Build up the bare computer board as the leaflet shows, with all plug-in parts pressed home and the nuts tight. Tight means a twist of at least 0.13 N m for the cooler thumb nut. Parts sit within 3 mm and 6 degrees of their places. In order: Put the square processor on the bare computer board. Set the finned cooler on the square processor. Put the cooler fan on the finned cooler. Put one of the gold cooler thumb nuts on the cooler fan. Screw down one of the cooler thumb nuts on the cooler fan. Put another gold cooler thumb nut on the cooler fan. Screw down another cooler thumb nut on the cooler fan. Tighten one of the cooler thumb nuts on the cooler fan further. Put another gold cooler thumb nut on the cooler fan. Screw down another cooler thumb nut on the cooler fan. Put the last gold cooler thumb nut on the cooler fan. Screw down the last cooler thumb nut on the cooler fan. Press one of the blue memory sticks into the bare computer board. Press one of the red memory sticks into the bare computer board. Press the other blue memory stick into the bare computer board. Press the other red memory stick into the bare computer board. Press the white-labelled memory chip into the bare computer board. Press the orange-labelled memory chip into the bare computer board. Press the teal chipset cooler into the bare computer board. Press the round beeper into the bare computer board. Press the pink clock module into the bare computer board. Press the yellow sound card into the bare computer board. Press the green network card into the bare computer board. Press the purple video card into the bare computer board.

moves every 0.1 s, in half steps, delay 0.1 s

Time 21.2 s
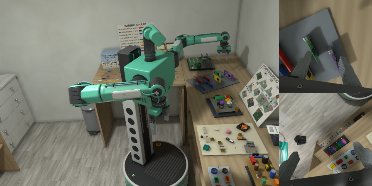C530 R505680477499600500557501582110e414635492 L663728750500600500598500479055e572679762

L485500392500490500500
L485504380500488500500e524506490
L483506375498486500500
L481506375498486500500
L481506375498486500500
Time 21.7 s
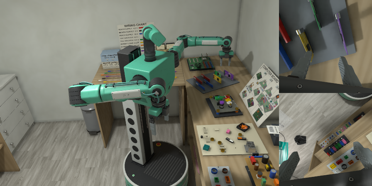C530 R505680477499600500557501582110e414635492 L659729717500600500600500491055e578679760

L481506375500484500500
L483508375500484500500
L483508375498482500500
L481508375498482502500
L481506377498482502500
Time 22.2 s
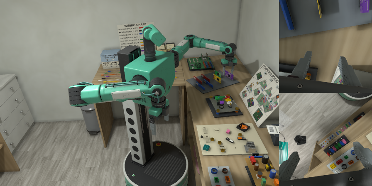C530 R505680477499600500557500582110e414635492 L655731683500600501600500506055e595677751

L483506377500480500500
L483508375500480500500
Re502498500 L483508375498478500500e580494425
L481508377498478500500
L483504377500478500500
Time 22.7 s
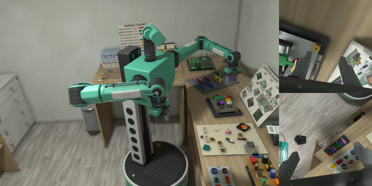C530 R505680477499600500557500582110e414635492 L651734649500600500597500525055e616676732

L483508377500478500500
L483508377498478500500
L481508377498478500500e556500392
L483506377500478500500e553498385
L483506377500480500500e545500382
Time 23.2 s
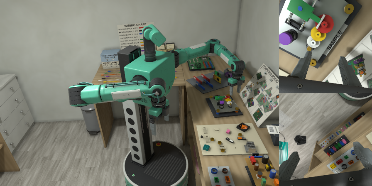C530 R505680477499600500557500582110e414635492 L646736615499600500590500544055e634677703

L483508377498480500500e536500378
L483508377498480498500
L483508377498482498500
L483508377498482500500
L485506378498484500500
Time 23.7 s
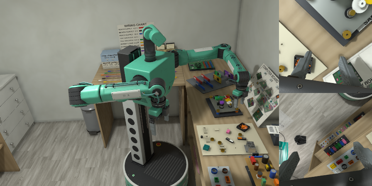C530 R505680477499600500557500582110e414635492 L642739581500600501580500560055e640678670

L485506378498484500500e495504377
L485508378498484498500e486500374
L485506378500486498500
L485506380498488500500
L485510380498488500500
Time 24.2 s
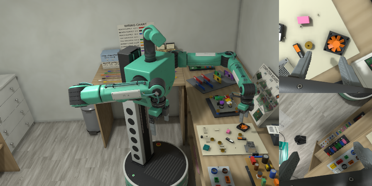C530 R505680477499600500557500582110e414635492 L638741550500600501571500570055e637679643

L488512386498488498500e450510380
L488514394498488498500e443512384
L491518413498490498500e444514403
L493522434498494500500
L497522459
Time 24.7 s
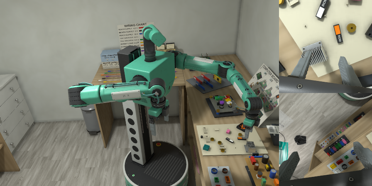C530 R505680477499600500557500582110e414635492 L634746518500600501562500578055e621683609

L500520480498498500500
L501512494
hold
hold
hold
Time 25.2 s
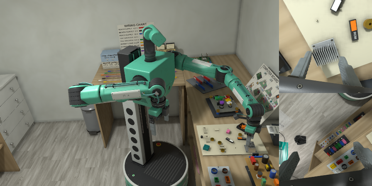C530 R505680477499600500557500582110e414635492 L634749513499600500562500579055e619685605

hold
hold
L501498506
hold
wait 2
L502498502500530500500
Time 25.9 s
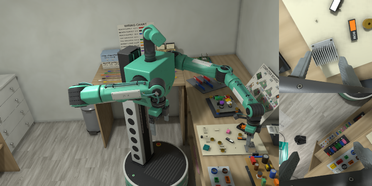C530 R505680477499600500557500582110e414635492 L634749514499600500562500579055e619685606

L504498501500558500500
L504498501500568500500
L504498501500570500500e491496492
L502498500500570500500
L502496500500570500500
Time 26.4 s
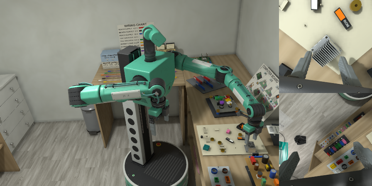C530 R505680477499600500557500582110e414635492 L635749513499600500593500536055e618685604

L502498500500570500500
L504502501498564500500
L504518503498540498500
L502534502498514498500
L500538502e490516488
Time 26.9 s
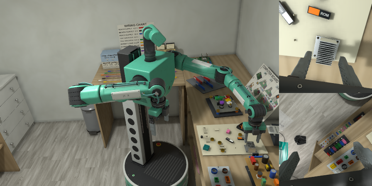C530 R505680477499600500557500582110e414635492 L636752513500600500599500486055e617688604

L500530502
L499520504
L499514504
L499506504
hold
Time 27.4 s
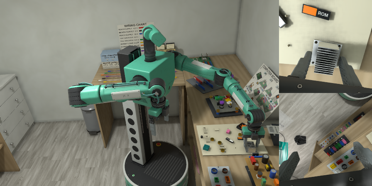C530 R505680477499600500557500582110e414635492 L636759513501600500599499486055e616690603

hold
hold
L500498502500500500478
hold
hold
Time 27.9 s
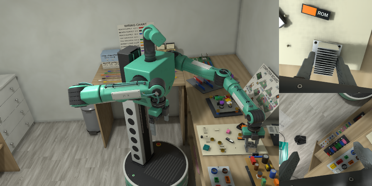C530 R505680477499600500557500582110e414635492 L636759513501600500599499486037e616690603

L497498504500500500492
L497486504
L497468504
L500452502
L501450504
